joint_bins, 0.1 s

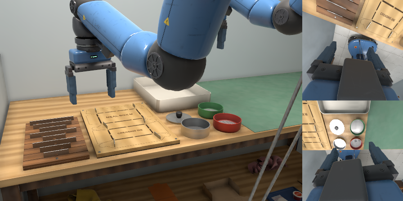R joints 0 31 83 0 -114 0, 602 -211 264, 0 0 -100, 0 -100 0, 94. L joints 8 12 98 0 -110 -8, 500 274 190, 0 0 -100, 0 -100 0, 94. Torso joints 816. Base. Camera -192 510 446, 80 -48 -35, -51 -86 1

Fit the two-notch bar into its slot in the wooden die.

128 128 128 128 128 128 255 128 128 128 128 128 128 255 128 139 134 124
